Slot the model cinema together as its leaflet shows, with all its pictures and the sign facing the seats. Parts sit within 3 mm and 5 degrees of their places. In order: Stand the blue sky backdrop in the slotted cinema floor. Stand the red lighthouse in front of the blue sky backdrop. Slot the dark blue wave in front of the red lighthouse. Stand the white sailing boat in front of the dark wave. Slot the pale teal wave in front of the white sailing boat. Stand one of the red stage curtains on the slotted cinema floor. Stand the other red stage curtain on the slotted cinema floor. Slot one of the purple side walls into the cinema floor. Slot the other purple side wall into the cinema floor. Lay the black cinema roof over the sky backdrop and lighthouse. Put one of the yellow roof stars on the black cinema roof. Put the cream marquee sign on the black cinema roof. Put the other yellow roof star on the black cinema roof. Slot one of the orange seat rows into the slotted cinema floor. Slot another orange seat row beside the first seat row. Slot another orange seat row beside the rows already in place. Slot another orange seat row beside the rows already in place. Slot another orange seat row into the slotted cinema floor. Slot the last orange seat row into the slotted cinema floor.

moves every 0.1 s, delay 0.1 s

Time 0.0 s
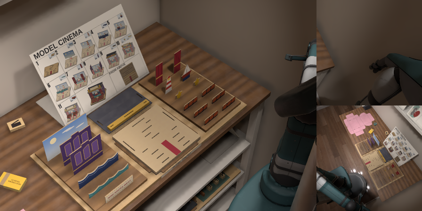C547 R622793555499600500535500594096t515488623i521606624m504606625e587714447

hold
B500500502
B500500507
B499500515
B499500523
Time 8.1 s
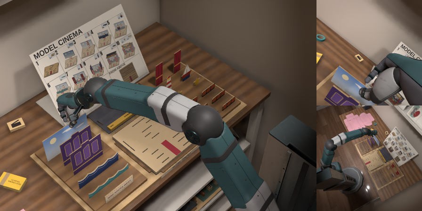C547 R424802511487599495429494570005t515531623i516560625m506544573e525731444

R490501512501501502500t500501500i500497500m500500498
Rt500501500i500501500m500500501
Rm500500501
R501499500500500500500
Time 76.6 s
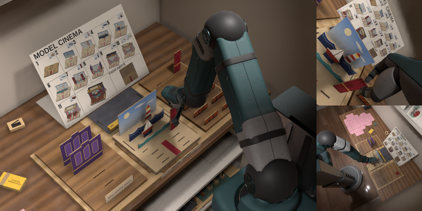C547 R511810536518594528433491574006t515532624i515562625m507543570e536681471

R490490509499499500500m500500502
R480496518499498500500m500500502
R470499527499498501500m499500502
R464500532498498501500m499500502
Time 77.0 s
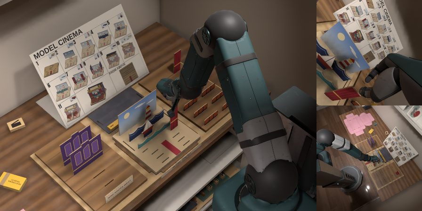C547 R506808541517595528432491572006t515532624i515562625m507543572e535681471

R461499535498497501500
R460499536499497501500
R459500535499498501500
R459501535499498501500
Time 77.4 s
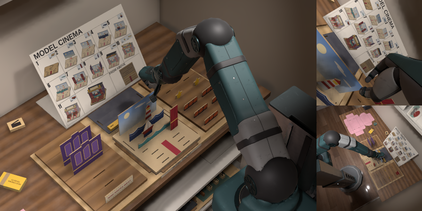C547 R488808557515596525429493570005t515532624i515562625m506543574e528692475

R459501535499498501500
R462502533499499501500
R469502526499499501500
R478501518
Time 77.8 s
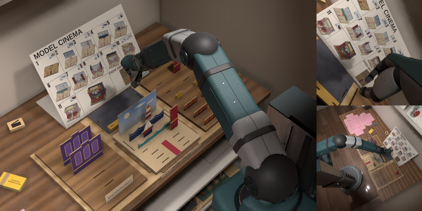C547 R474809570514596523428494569005t515532624i515562625m506543574e523702479

R488500510
hold
hold
hold
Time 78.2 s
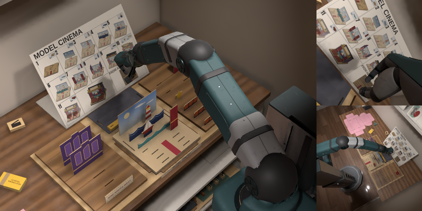C547 R470809573514596523427494569005t515532624i515562625m506543574e521710480

B497500500
B488500500
B474500500
B460500501
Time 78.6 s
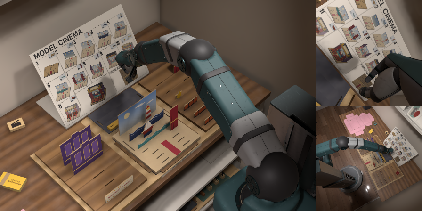C547 R472809575514596523428494569005t515532624i515562625m506543574e523709481

B449500501
B441500501
B436500501
B434500501
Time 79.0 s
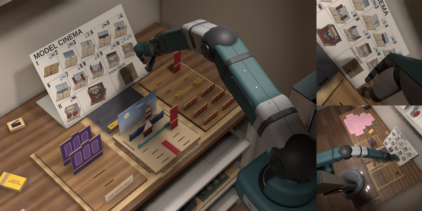C547 R489809589514596523428494569005t515532624i515562625m506543574e538709494

R500500500 B436500500
B442500500
B451500500
B462500500
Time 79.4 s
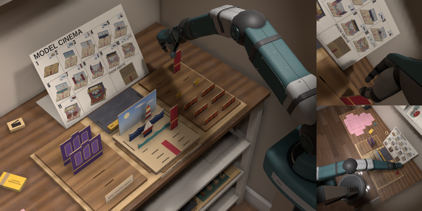C547 R508809606513596523427494569005t515532624i515562625m506543574e557709511

B475500500
B489500500
hold
hold
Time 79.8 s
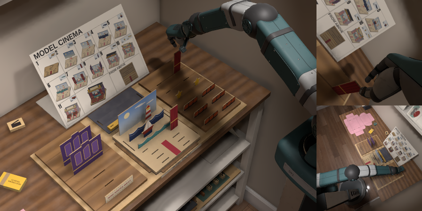C547 R514809611513596523427494568005t515532624i515562625m506543574e566709518

hold
hold
hold
hold
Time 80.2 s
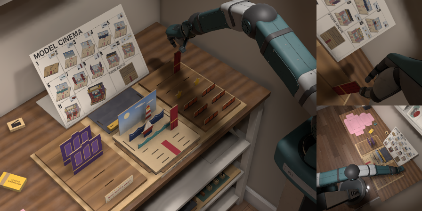C547 R514809611513596523427494569005t515532624i515562625m506543574e566709518

R500509500
R500517500t500504500i500495500
R500519500
R500513500t500504500i501495500
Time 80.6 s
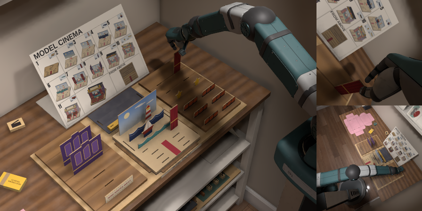C547 R514813611514596523427494569003t515534624i516560626m506543574e566712519

R500506500t500504500i501495500
R500502500t500504500i501495500
Rt500504500i500495500
Rt500504500i500495500
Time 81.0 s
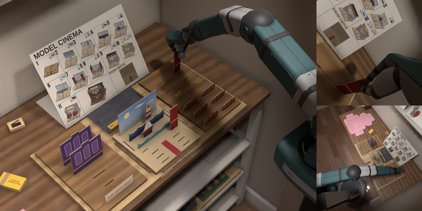C547 R514816611514596523427494569000t515538624i516554626m506543574e565715519

Rt500502499i500497499
Rt500505498i501493497m500500498
R500499499t501509496i501492496m501500497
R500492499i501495497
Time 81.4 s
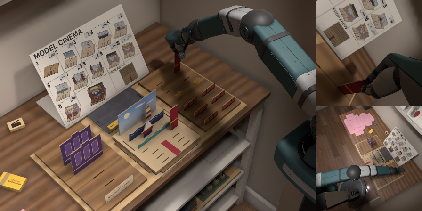C547 R514816611513596523427494569000t515537625i517551625m506543573e565715519

R501483499t501509497i501497498m500500497
R505480493i501497498m500500497
R510481484m500500497
R518482472i500497498m500500497
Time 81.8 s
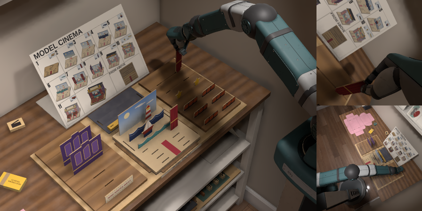C547 R516810609513596523427494569000t515537624i517550625m506543569e566709518

R525481463500501500500i500497498m500500497
R528481459
R528484459i501498498m500500497
R527491459499501500500
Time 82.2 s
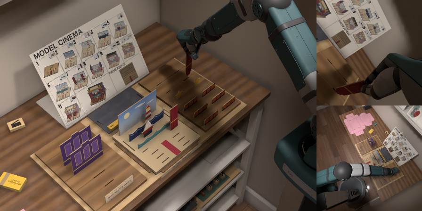C547 R527801592513596524428493569000t515537624i517550625m506543565e571687510

R528499459
R530504456499501500500i500498498m500501499
R532506454499501500500
R531507454499501500500
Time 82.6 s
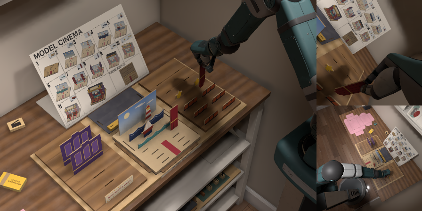C547 R537801576513596524429492570000t515537624i517550625m506544563e575679505

R529509457499501499500
R523510467
R516509478499501500500
R508505489
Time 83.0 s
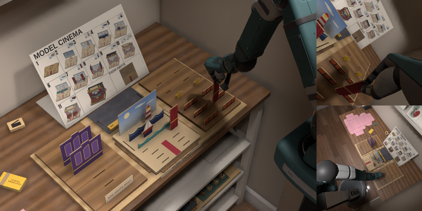C547 R548805561514596523430493571000t515537624i517550625m506544563e578674501

R503502496
hold
hold
hold
Rt502509497m500501499 B505500500
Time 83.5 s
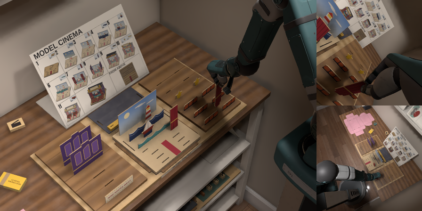C547 R549806559514596523431493572000t515537624i517550625m506544563e578673501

B515500500
B526500500
B536500500
B546500500
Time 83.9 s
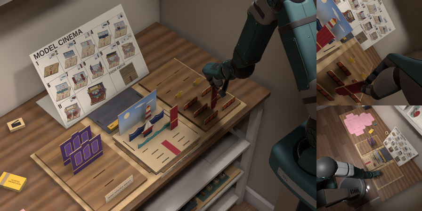C547 R543806554514596523431493572000t515537624i517550625m506545562e574673498

B554500500
B561500500
B566500500
R500500500 B570500500
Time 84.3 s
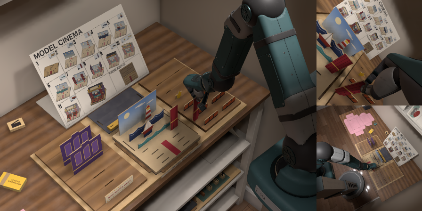C547 R526806539514596523431493572000t515537624i517550625m506545562e558673484

B571500500
B571500500
B568500500
B564500500
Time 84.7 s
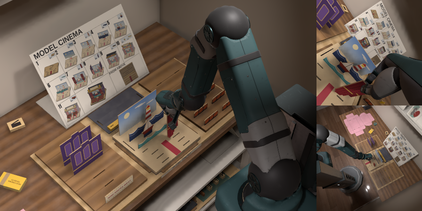C547 R501806518514596523431493572000t515537624i517550625m506545562e530674461

B559500500
B552500500
B544500500
B534500500
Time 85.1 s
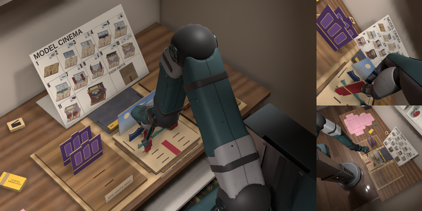C547 R486806505514596523431493572000t515537624i517550625m506545562e517674449

Rt503509498i500499499 B523500500
B512500500
hold
hold
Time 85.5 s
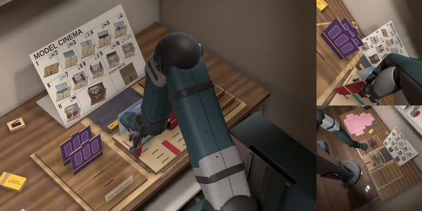C547 R479806500514596523431493572000t515537625i517551625m506545562e508674442

hold
hold
hold
hold
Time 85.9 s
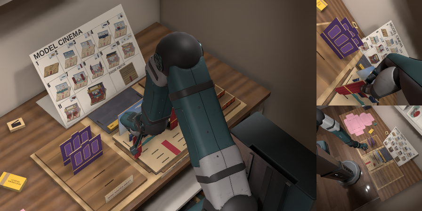C547 R479806500514596523431493572000t515537625i517551625m506545562e509674442

R501500501500500500500
R503501506500501500500
R506502512501502500500
R510503520501503500500
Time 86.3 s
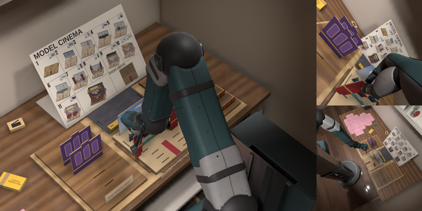C547 R480806501515596523431493572000t515537625i517551625m506545562e509674443

R512504524501504500500
R511504521501503500500
R507505514501502500500
R504507508
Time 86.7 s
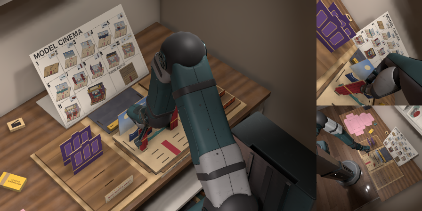C547 R484808510516596523435493575000t516537625i517551625m506545562e511677446

R502509503
R501508500
R500504500
hold
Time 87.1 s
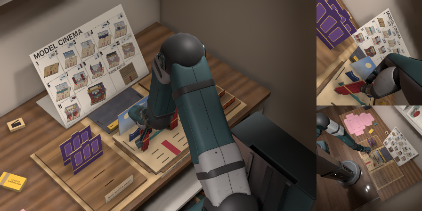C547 R485811511516596523435492576000t516537625i517551625m506545562e511680449

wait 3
R499501500
R499502500
R500503500500499499500
R500503500
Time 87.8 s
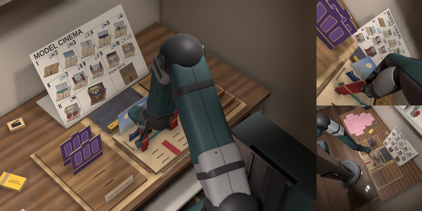C547 R485811511516596524435492576000t516538625i517551625m506545562e510680449

R500503500500500500500
R500502500
hold
Rt502509497i501498499
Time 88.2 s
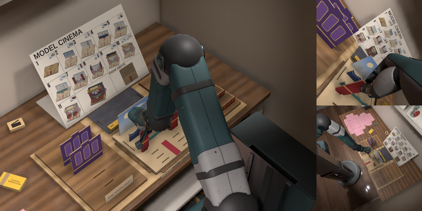C547 R485813511516596524435492575000t516538625i517551625m506545562e510681450

hold
hold
R500501500
R500503500
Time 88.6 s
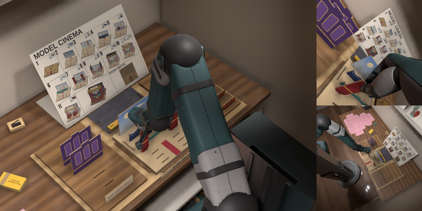C547 R485813511516596524435492575000t516538624i517551625m506545562e510681450

R501505500
R502506500
hold
hold
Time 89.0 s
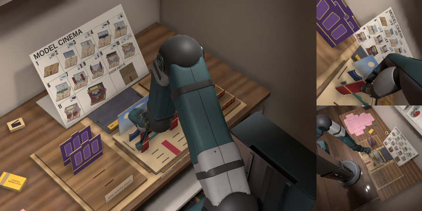C547 R485815511516596524435493575000t516538624i517551625m506545562e510683451

hold
Rt502507498i500498499
Rt501502499i500499500
Rt500499500i500501500
Rt500497500i500503501
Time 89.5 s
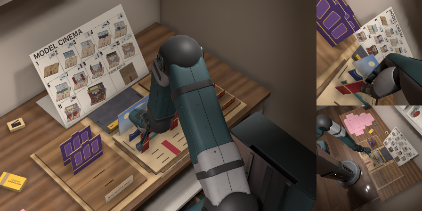C547 R485815511516596524435492575000t516537625i517551626m506545562e510683451

Rt500495500i499505501
Rt500491499i498515500m500499505
Rt500493500i498512500m500498507
Rt500499500i499507499m500499508
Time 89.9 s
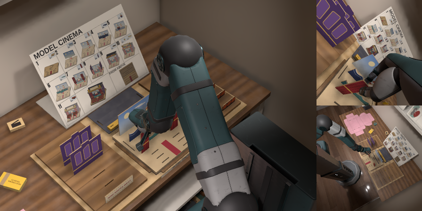C547 R485815511516596524435492575006t515530624i516558627m506545565e510683451

Rt500503500m500500505
Ri500499500m500500505
R500499500
R500492500
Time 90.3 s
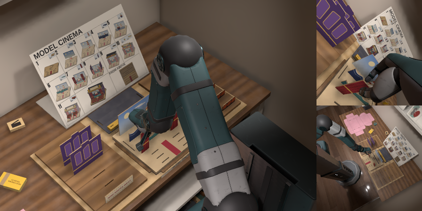C547 R485815511516596524435492575007t515531624i516562626m506544572e510683451

R500484500
R498482498
R494485496
R483491489498498501500
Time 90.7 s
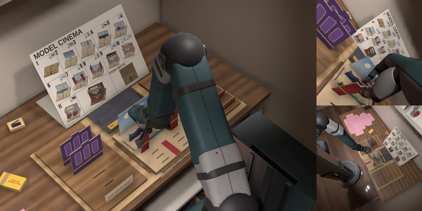C547 R485809511516596524435492575006t515532624i516562626m506544574e511679448

R472496482497496502500
R462498477497495503500
R458498476497495504500
R463498479497496503500
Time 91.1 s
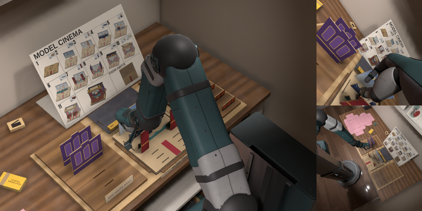C547 R473807503512597521431493572006t515532624i516562626m506544574e507676444

R472498484497497502500
R484499490499498501500
hold
hold
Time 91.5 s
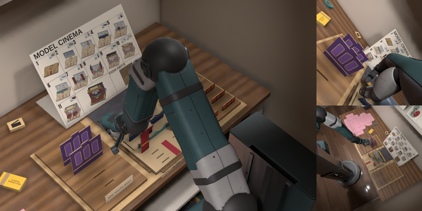C547 R463807497508598519428493569006t515532624i516562626m506544574e501676441

hold
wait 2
B497500500
B488500500
B475500500
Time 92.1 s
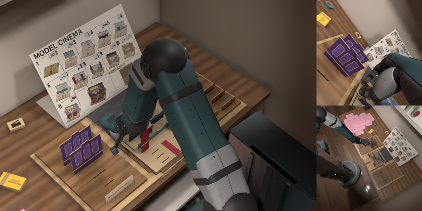C547 R463807497508598519428493569006t515532624i516562626m506544574e501676441

B461500500
B450500500
B441500500
B436500500
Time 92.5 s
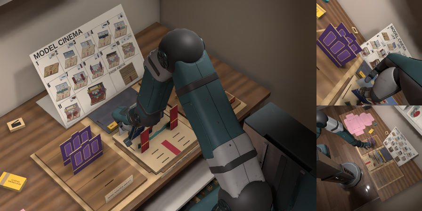C547 R474807507508598519428493569006t515532624i516562626m506544574e512676450

B434500500
B436500500
B440500500
B447500500
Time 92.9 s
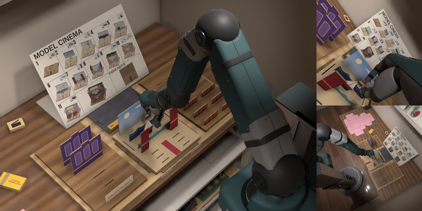C547 R495807524508598519428493569006t515532624i516562626m506544574e533676467

B457500500
B469500500
B482500500
hold
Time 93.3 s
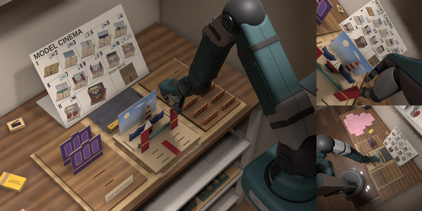C547 R509807536508598519428493569006t515532624i516562626m506544574e547676479

hold
hold
hold
R501500501
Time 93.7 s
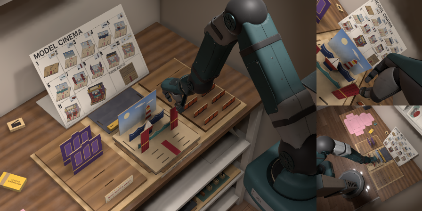C547 R509807537508598519428493569006t515532624i516562626m506544574e548676480

hold
hold
R500501500
R501504500
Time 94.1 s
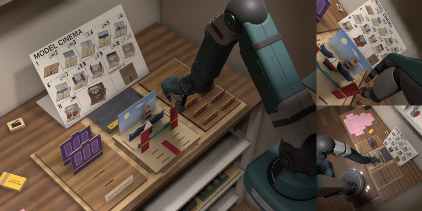C547 R510807537508598519428493569006t515532624i516562626m506544574e548676480

R500513500
R500521500
R500520500
R500513500500500500500
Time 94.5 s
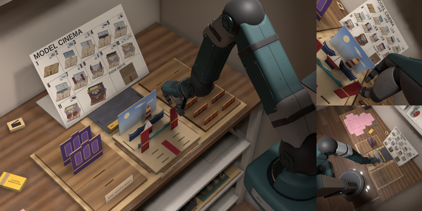C547 R510812537508598519428493569006t515532624i516562626m506544574e546680483

hold
hold
R500500500
Rt500504500i500494499
hold
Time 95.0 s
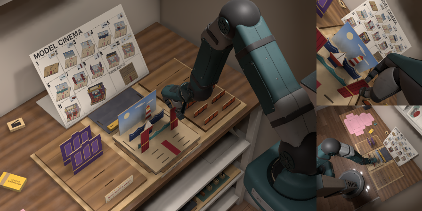C547 R510815537508598519428493569006t515532624i516562626m506544574e545682485

R500500500t500504500i501494500
Rt500504500i501496500
Rt500504500i501496500
Ri500495500
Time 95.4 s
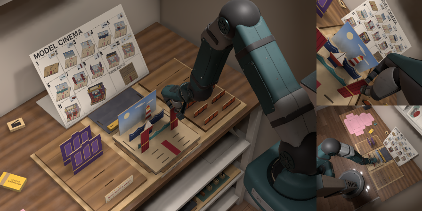C547 R510815537508598519428493569000t515536624i516555626m506544574e545682485

Rt500504500
Rt500502499i500497499
Rt500506498i501494497m500500498
Rt500507497i501493497m500500497
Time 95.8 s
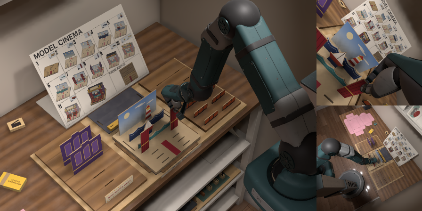C547 R510815537508598519428493569000t515538625i516553626m506544574e545682485

Rt500508497i501492497m500500497
Rm500500497
Rt501507498m500500497
Rm500500497
R500500499
R501500498m500500497
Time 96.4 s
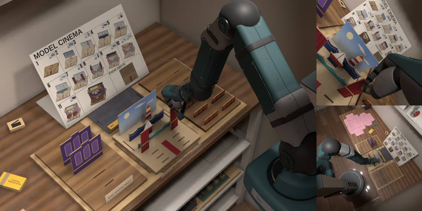C547 R510815537508598519428493569000t515539624i517552625m506544568e545682485

R502500498
R502500498
R502500499m500500497
R501500499
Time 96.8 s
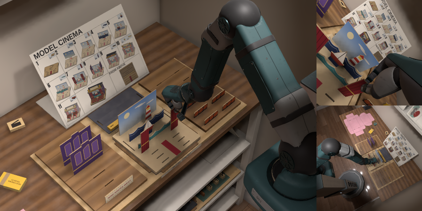C547 R510815537508598519428493569000t515539624i517552625m506544566e545682485

hold
Rm500501499
hold
Rt500504499i500496499
Rt500500499i500499500m500499500
Rt500498500i500502500
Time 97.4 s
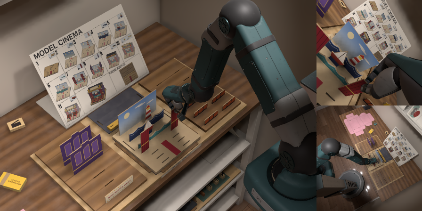C547 R511815536509598519428493569000t515538624i516553626m507545563e546682484

Rt500496500i499504500
Rt500494500i499509499m500500502
Rt500494500m500500504
Rt500497500i499505500
